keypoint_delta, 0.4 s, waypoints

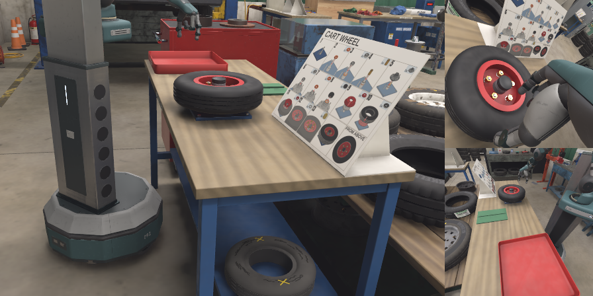R -114 208 1538, 0 100 -1, 78 0 -63, 47, tips 15 4 124, 15 89 125, 7 43 74. Base. Camera 1261, 2 39 92, 100 -5 0

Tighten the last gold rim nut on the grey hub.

done
